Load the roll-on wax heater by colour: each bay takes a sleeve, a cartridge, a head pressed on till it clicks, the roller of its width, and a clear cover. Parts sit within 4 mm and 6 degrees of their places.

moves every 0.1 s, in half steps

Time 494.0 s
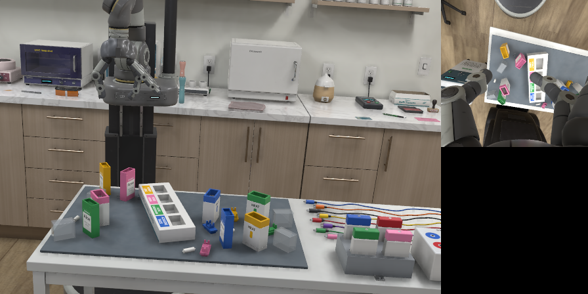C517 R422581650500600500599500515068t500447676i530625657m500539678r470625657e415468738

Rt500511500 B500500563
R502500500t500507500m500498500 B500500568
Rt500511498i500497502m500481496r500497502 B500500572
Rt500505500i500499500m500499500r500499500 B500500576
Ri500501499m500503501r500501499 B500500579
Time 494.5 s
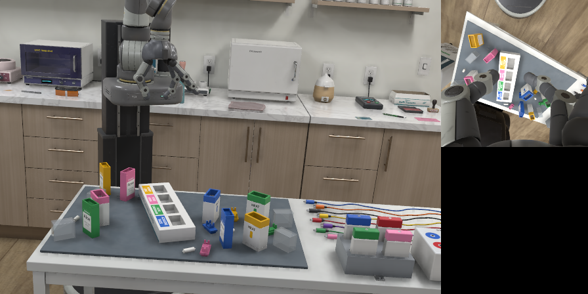C517 R454581657500600500591500541043t500461676i530622659m500527676r470622659e423468740

B500500580
Rm500505500 B500500580
B500500581
B500500581
B500500580
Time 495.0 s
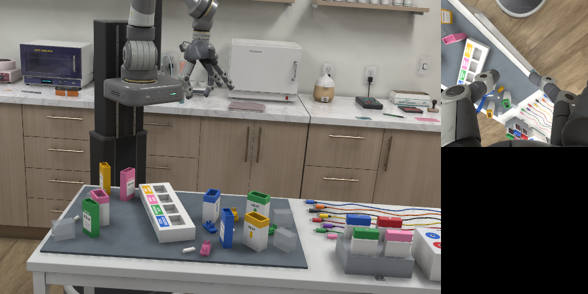C517 R489581677500600500572500569053t500461676i530625656m500537678r470625656e431468744

B500500577
B500500574
B500500570
B500500566
B500500562
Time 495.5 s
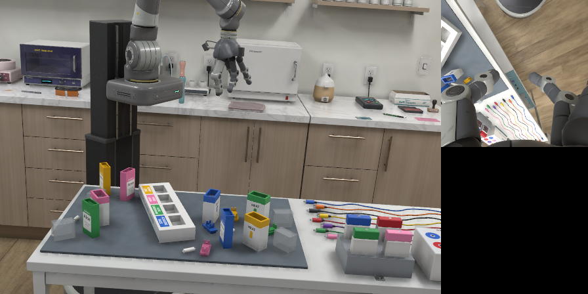C517 R511581701500600500551500586053t500461676i530625656m500537678r470625656e437468750

B500500556
B500500550
B500500543
R498500498 B500500536
B500500528
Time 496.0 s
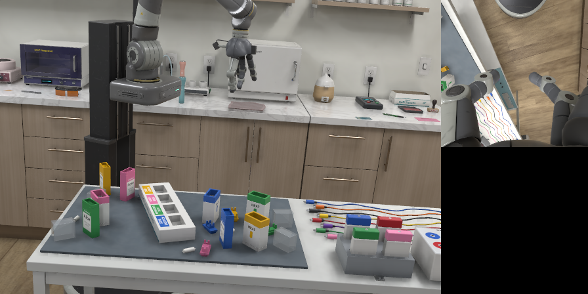C517 R520581718500600500535500594053t500461676i530625656m500537678r470625656e440468755

B500500521
B500500513
R500500498
B503500496
B508500484
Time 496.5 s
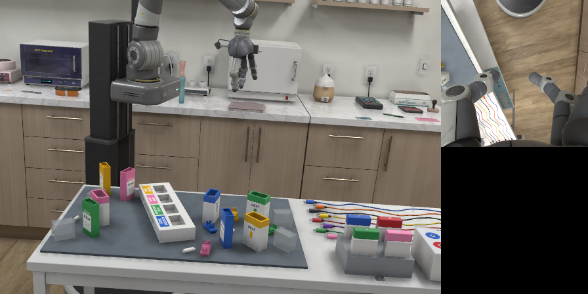C517 R522581721500600500533500594053t500461676i530625656m500537678r470625656e441468756

B514500470
R502500498 B519499458
R500500496 B524499449
B528499442
B532498434
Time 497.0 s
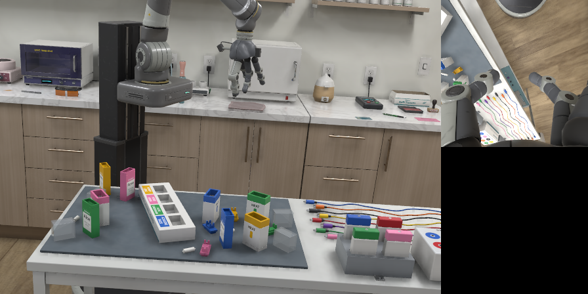C517 R523581696500600500550500587053t500461676i530625656m500537678r470625656e449468747

B534498427
B536498426
R498500500 B536497426
R498500500 B535497426
B534498431
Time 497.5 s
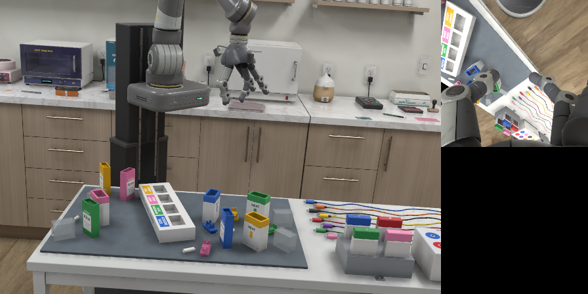C517 R516581658500600500573500569053t500461676i530625656m500537678r470625656e459468729

B532498437
B528498442
B523499451
B518499463
R500498504 B513499473
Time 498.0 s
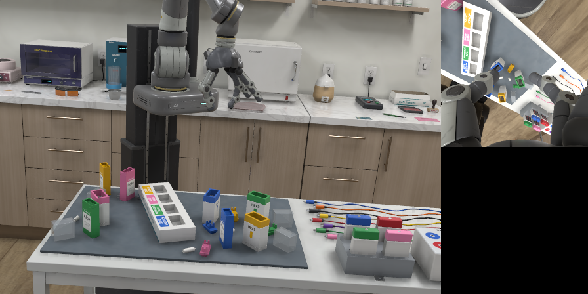C517 R505581635500600500584500554053t500461676i530625656m500537678r470625656e463468714

B507499485
R502500502
hold
hold
hold
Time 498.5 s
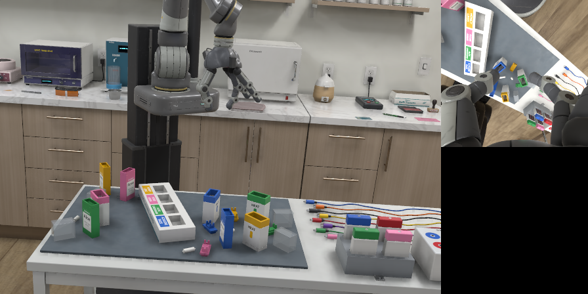C517 R504581634500600500585500552053t500461676i530625656m500537678r470625656e463468713

R499504490500506500500 B500500500
R498510482500512500500
R499534468500522498500
R498562454500530498500
R497580446500534498500
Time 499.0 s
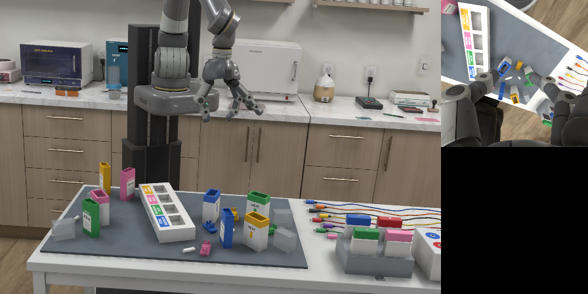C517 R504591626501600501594499535053t500461676i530625656m500537678r470625656e465470703

R497586444500538498500
R497588442500538498500
R497588442498538496500
R495590441498538496500
R495588443498538498500
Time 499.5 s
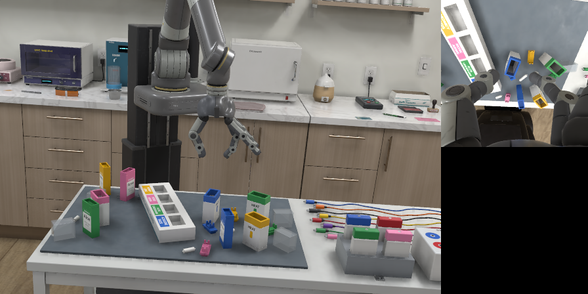C517 R502615610503600501600497499053t500461676i530625656m500537678r470625656e470480679

R497588444496538498500
R497586446496536498500
R498572458498526498500
R498556472498518498500
R499530486
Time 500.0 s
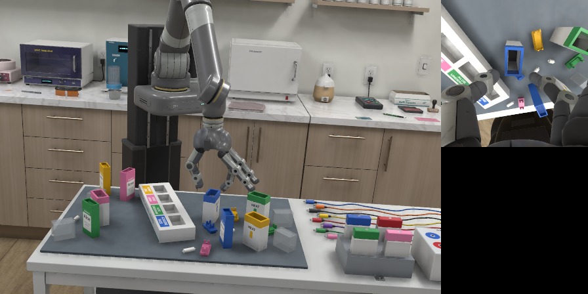C517 R502635599504600500596496473053t500461676i530625656m500537678r470625656e475493662

hold
hold
R500498500498500500500
R500500500
hold
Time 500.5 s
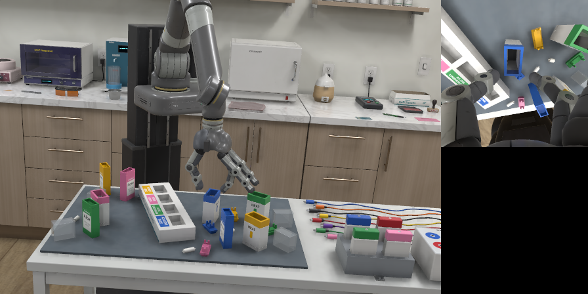C517 R502635598504600499596495473053t500461676i530625656m500537678r470625656e475493662

R500504502
R500528502
R500552504
R500546502
R500526500
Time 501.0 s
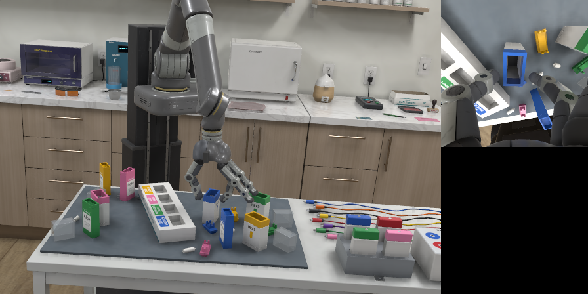C517 R502644599504600499596496473053t500461676i530625656m500537678r470625656e476498658

hold
hold
R500500500
hold
Rt500505499m500496500
Rt500506499
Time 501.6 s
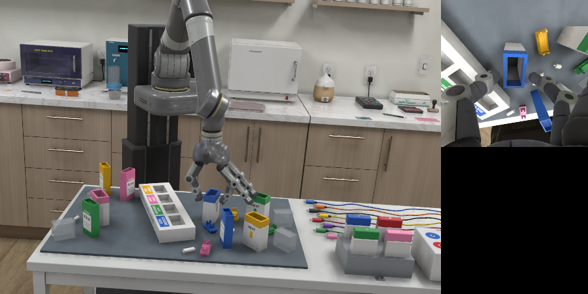C517 R502645599504600499596495473050t500462676i530625656m500535678r470625656e476498657

Rm500496500
Rt500505500m500496500
Rt500504500m500496500
Rt500504500m500496500
Rt500504500m500496500
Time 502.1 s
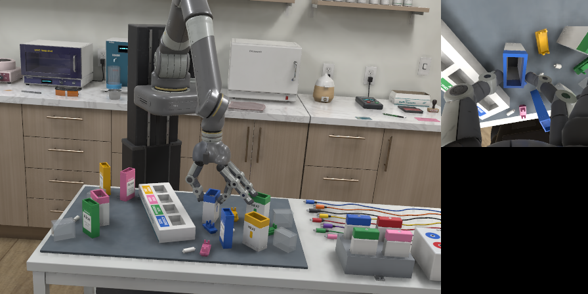C517 R502645599504600499596495473037t500469676i530625656m500529678r470625656e476498657

Rt500504500m500496500
Rt500504500m500496500
Rt500499500m500501500
Rt500503499i500498502m500494498r500498502
Rt500508497i500493506m500487496r500493506
R500498500t500512497m500483495
R500490500t500511497i500493506r500493506
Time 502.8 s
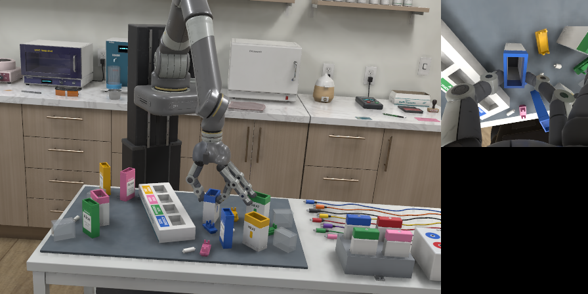C517 R502645599504600499596495473031t500471675i530620661m500526677r470620661e476498657

R498478500t500511497i500492506m500484495r500492506
R496460496500496500500t500511497i500492506r500492506
R491446489500492500500i500492506r500492506
R474444472500482500500i500492505r500492505
R458452454502470500500i500492505r500492505
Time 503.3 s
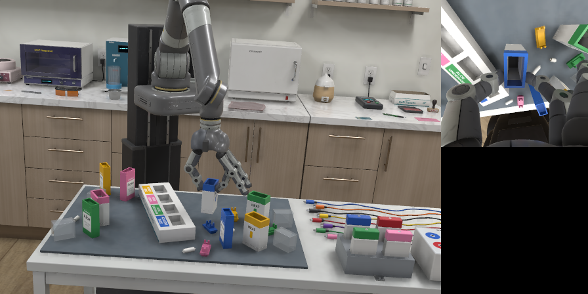C517 R499633596504600499598495481031t500472675i530610669m500526677r470610669e472493661

R447472441502460500500
R441492435500456500500i500493504r500493504
R441500433500456500500
R445504437500458500500
R456510452500466500500
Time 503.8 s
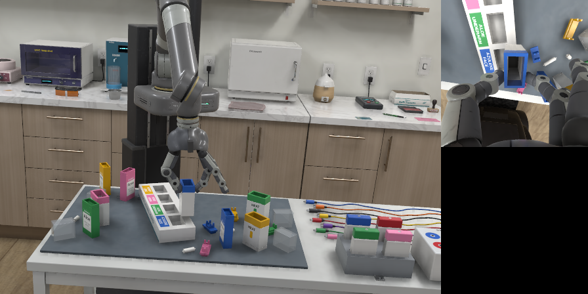C517 R483630579504600501598495521031t500472675i530600674m500526677r470600674e460500653

R472514470500478500500i500498501r500498501
R487510485498490500500
R496502496
hold
hold
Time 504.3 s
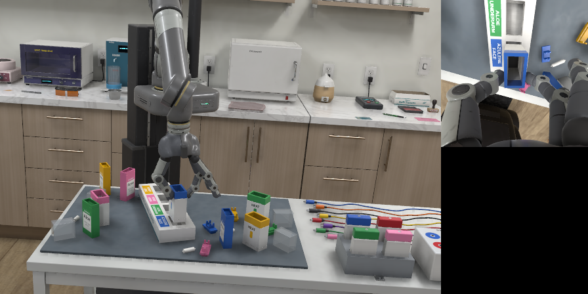C517 R479632574505600501595495531031t500472675i530599675m500526677r470599675e457504650

R502502500504502502500
R502504500508502503500
R500508498506502503500
R498512500
R500520500
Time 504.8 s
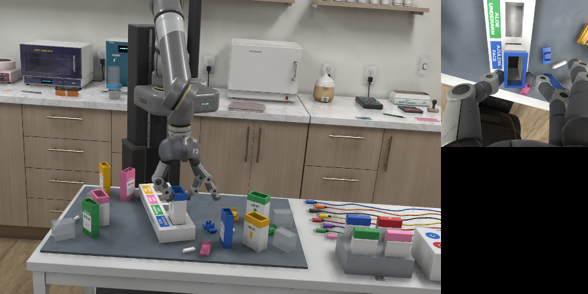C517 R479634574503600505595496530031t500472675i530599675m500526677r470599675e459506648

R500526500
R500526500
R500518500
R500508502
hold
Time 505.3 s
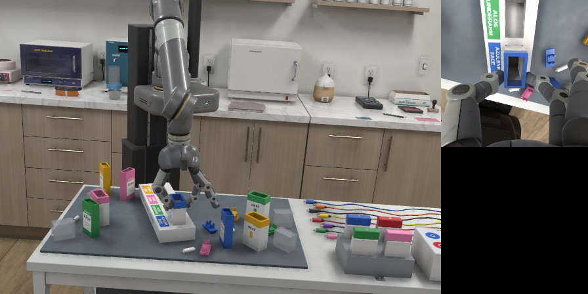C517 R479640574503600505595496530031t500472675i530599675m500526677r470599675e459509646

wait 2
Rt500506499m500492498
Rt500501500m500499500
R502498500t500498500m500501500
R500494500t500497500m500503500
R500476500t500496500m500503500
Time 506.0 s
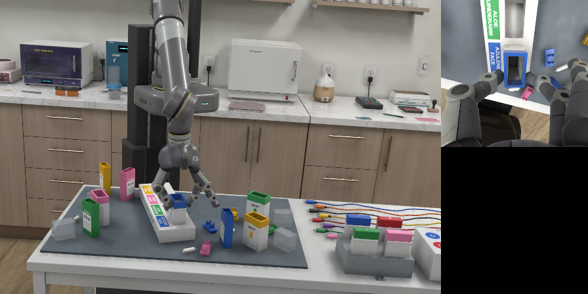C517 R479639574503600505595496530036t500469676i530599675m500528678r470599675e459509646

R502456500t500492500i500507496m500508500r500507496
R514436499500496500500i500515491r500515491
R535430495500492500500t500494500i500520487m500506500r500520487
R567448490500486500500
R592476486500480500500i500511491r500511491
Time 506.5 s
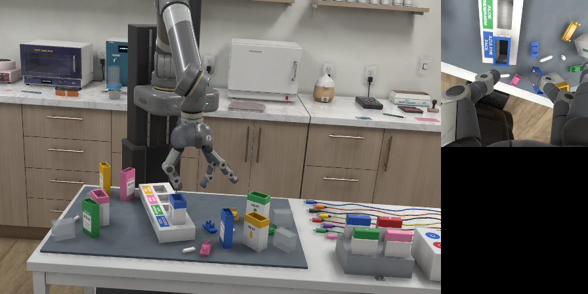C517 R487624573503600505593496536051t500462676i530617664m500536678r470617664e462503651

R604502483498476500500i500507494r500507494
R606520485498476498500i500505495r500505495
R603526487498476498500i500503497r500503497
R604528485498476498500i500502498r500502498
R604528485498478498500
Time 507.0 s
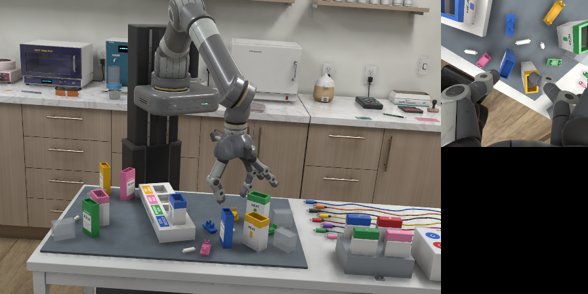C517 R519629568503600504581495558052t500461676i530624657m500536678r470624657e475515645

R600528484496478498500
R577528489496482498500
R551526494498488498500
R524516496
hold
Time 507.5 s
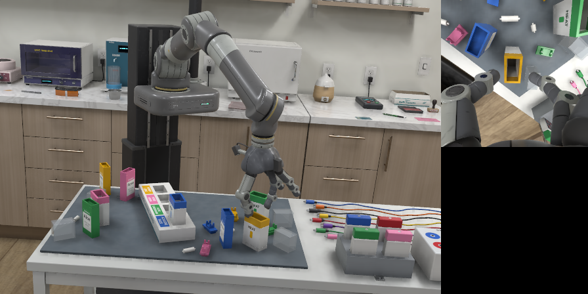C517 R535635566503600504574495567052t500461676i530624657m500536678r470624657e486527641

hold
hold
R498528500
R500554500
R500550500
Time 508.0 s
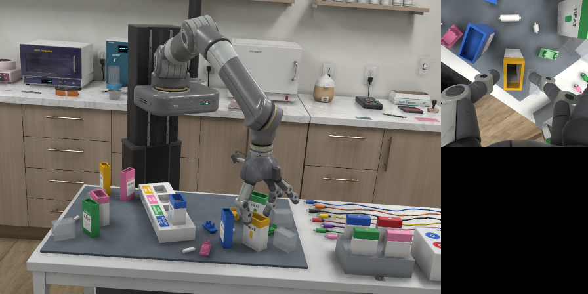C517 R535643566504600504574495567052t500461676i530624657m500536678r470624657e486530640

R500524498
R498508502
hold
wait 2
Rt500504500m500496500
Rt500505500
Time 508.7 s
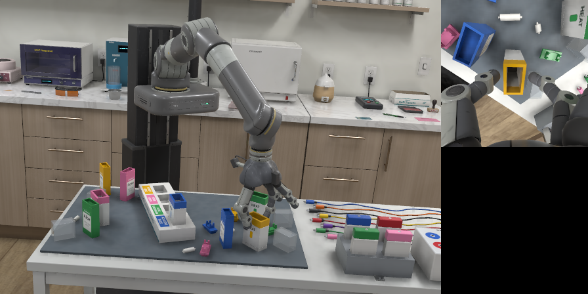C517 R535645566504600503574495567049t500463676i530624657m500535678r470624657e486532639

Rt500505500m500496500
Rt500505500m500496500
Rt500505500m500496500
Rt500505500m500496500
Rt500505500m500496500
Rt500505500m500496500
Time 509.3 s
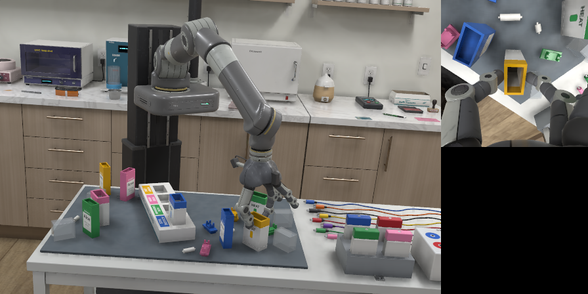C517 R535645566504600503574495567034t500471676i530624657m500528678r470624657e486531639

Rt500502500m500496500
Rt500502499m500497499
Rt500506498i500496504m500490497r500496504
Rt500511496i500493506m500484495r500493506
R500498500t500512496i500493506m500483494r500493506
R500488500t500512496i500492506r500492506
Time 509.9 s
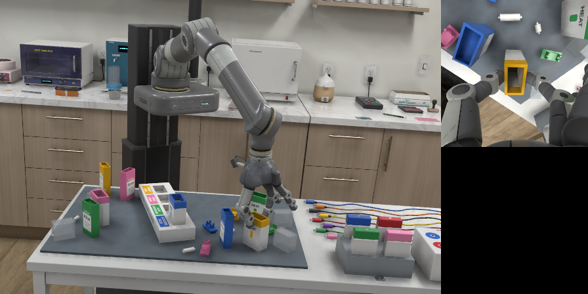C517 R535644566504600503574495567031t500472675i530618662m500526677r470618662e486532639

R500474500i500492506r500492506
R500454500i500492506m500484495r500492506
R500436500i500492505r500492505
R498414502i500492505r500492505
R494404505i500492505r500492505
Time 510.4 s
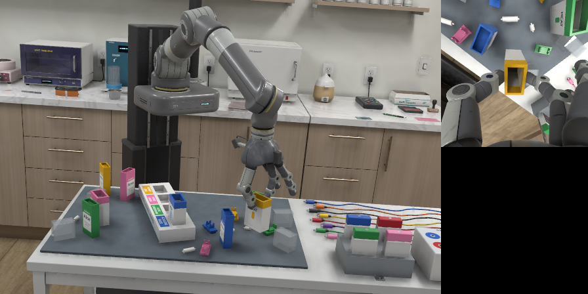C517 R534627566504600503574495567031t500472675i530606670m500526677r470606670e485523642

R476412522500504502500i500492505r500492505
R456432540500508502500i500492504r500492504
R439462555502510500500
R428488564502512500500
R424506566502512500500i500497501r500497501
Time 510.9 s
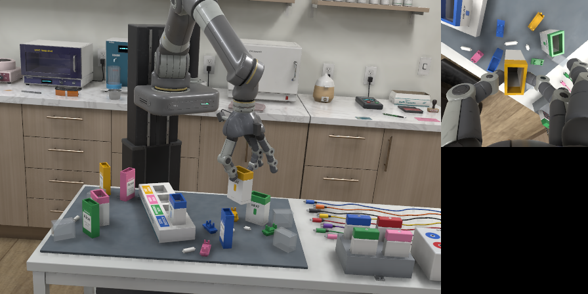C517 R520616579504600502579496561031t500472675i530597675m500526677r470597675e475503653

R426512566502512500500
R426516566502512500500
R426518566502510500500
R426518566500510502500
R426516566500512502500
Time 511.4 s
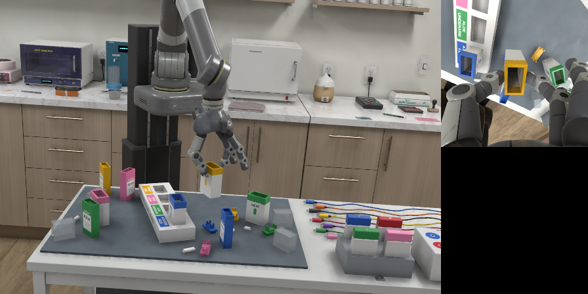C517 R499621598504600501585496552031t500472675i530595676m500526677r470595676e465489665

R426516566502512500500
R426518566502512500500
R426518564502512500500
R426516566502512500500
R426516566502512500500
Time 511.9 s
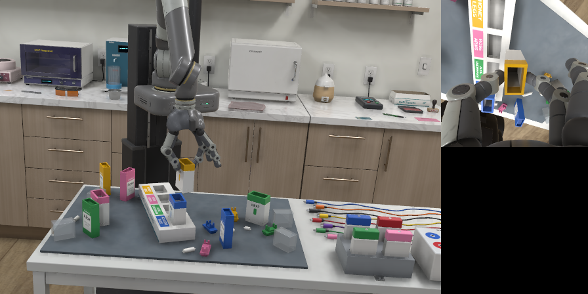C517 R479626617505600502591495541031t500472675i530595676m500526677r470595676e457482675

R426516566500512502500
R426518564500512502500
R430520562502510500500
R446520550502508500500
R463520531500506500500
